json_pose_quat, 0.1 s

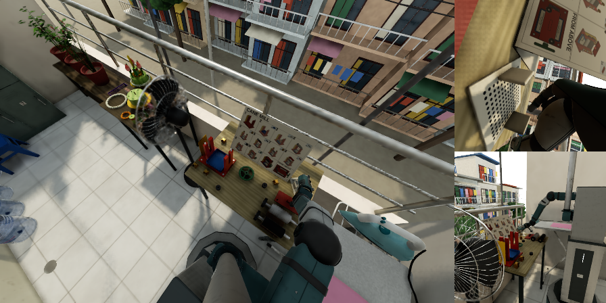R 138 725 26, 58 53 -62, -67 75 0, 33, tips 15 13 124, 15 80 125, 6 43 74. Base. Head 125 61. Camera -98 227 895, -28 40 -87, 82 57 0
{"arm": {"position": [0.138, 0.725, 0.026], "rotation": [0.407, -0.320, 0.841, 0.158], "gripper": 0.033, "thumb": [0.015, 0.013, 0.124], "index": [0.015, 0.080, 0.125], "middle": [0.006, 0.043, 0.074]}, "base": [0.000, 0.000, 0.000], "head": [2.182, 1.064]}

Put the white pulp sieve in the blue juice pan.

{"arm": {"position": [0.138, 0.725, 0.046], "rotation": [0.407, -0.321, 0.841, 0.159], "thumb": [0.015, 0.014, 0.124], "index": [0.015, 0.081, 0.125], "middle": [0.006, 0.043, 0.073]}, "head": [2.180, 1.064]}
